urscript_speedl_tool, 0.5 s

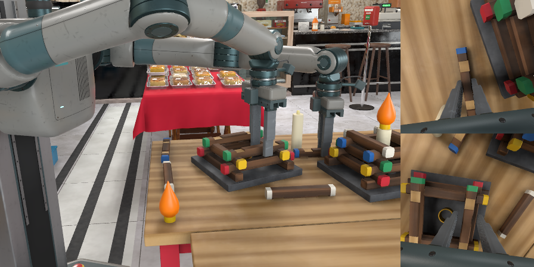R 150 339 942, 0 100 0, 43 0 -90, 46. L 351 397 1069, 0 100 0, 3 0 -100, 21. Base. Camera 1213, -1 30 95, 100 2 0

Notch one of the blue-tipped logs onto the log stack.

speedl(in_tool([-0.016, -0.024, -0.067, 0.00, 0.00, -0.11]), a=5) # right
rq_move(163) # right
speedl(in_tool([0.000, 0.000, 0.000, 0.00, 0.00, 0.00]), a=5) # left
rq_move(255) # left
set_base([0.000, 0.000, 0.000])
